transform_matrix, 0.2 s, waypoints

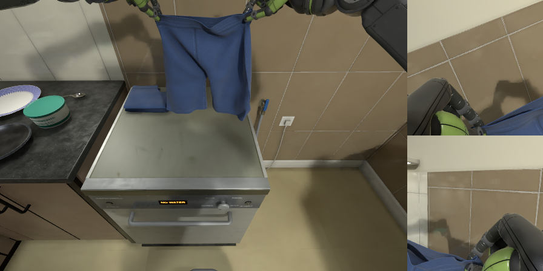R 647 -114 411, 25 74 -62, 84 15 52, 0, tips 14 38 123, 17 52 124, 7 45 63, -10 43 56, -22 42 51. L 646 117 414, 47 -39 -79, -84 9 -54, 0, tips 15 -38 125, 17 -50 125, 6 -45 63, -10 -43 56, -22 -42 51. Base. Head 0 46. Camera 104 0 529, 69 0 -72, 0 -100 0
right matrix: -0.476 0.844 0.248 0.647 0.654 0.151 0.742 -0.114 0.588 0.515 -0.623 0.411; gripper: 0.000; thumb: 0.014 0.038 0.123; index: 0.017 0.052 0.124; middle: 0.007 0.045 0.063; ring: -0.010 0.043 0.056; little: -0.022 0.042 0.051
left matrix: -0.279 -0.835 0.474 0.646 -0.918 0.086 -0.388 0.117 0.283 -0.543 -0.791 0.414; gripper: 0.000; thumb: 0.015 -0.038 0.125; index: 0.017 -0.050 0.125; middle: 0.006 -0.045 0.063; ring: -0.010 -0.043 0.056; little: -0.022 -0.042 0.051
base: 0.000 0.000 0.000
head: 0.000 0.801

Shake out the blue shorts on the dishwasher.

right matrix: -0.523 0.821 0.229 0.675 0.639 0.200 0.743 -0.115 0.564 0.534 -0.630 0.405; thumb: 0.020 0.074 0.104; index: 0.024 0.020 0.104; ring: -0.010 0.042 0.056; little: -0.021 0.041 0.052
left matrix: -0.296 -0.826 0.480 0.674 -0.914 0.098 -0.394 0.117 0.278 -0.555 -0.784 0.407; thumb: 0.021 -0.079 0.102; index: 0.025 -0.014 0.101; little: -0.021 -0.041 0.051
